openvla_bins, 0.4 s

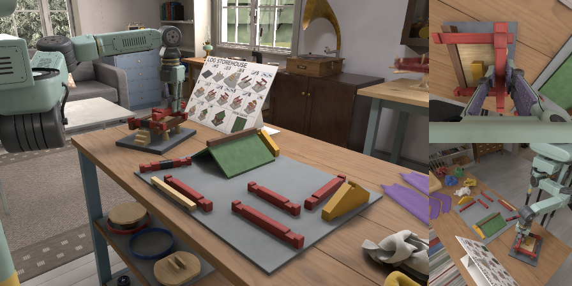R -154 -135 1224, 0 93 37, 89 17 -42, 19. Base. Camera 1253, 0 -93 -37

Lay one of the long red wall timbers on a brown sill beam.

129 140 134 128 128 128 18 128 128 128
